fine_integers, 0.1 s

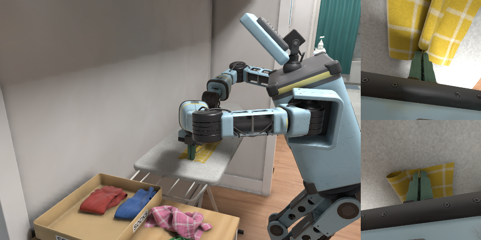R 454 -111 893, 1 1 -100, -99 14 -1, 2. L 484 121 894, 2 -1 -100, -99 15 -2, 2. Base. Camera 181 1243 1466, 28 -90 -33, -95 -30 -1
45424,-11095,89318,-20487,23680,-11,226,48375,12121,89387,-20432,23722,-323,231,0,0,0

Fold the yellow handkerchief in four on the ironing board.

45279,-11095,89016,-20492,23693,15,926,48330,12120,89086,-20439,23731,-292,931,8,-9,0
